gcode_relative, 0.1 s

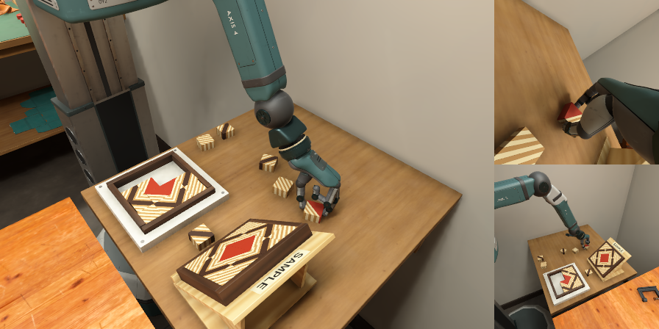R 693 69 23, 7 -18 -98, 94 34 0, 20, tips 15 22 124, 15 71 126, 6 44 65. Base. Camera 913 -381 575, -51 54 -67, 73 68 0

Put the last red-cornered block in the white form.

G91 G1 X-0.1 Y-0.8 Z-0.1 A2.1 B0.5 C-3.4 S5.3
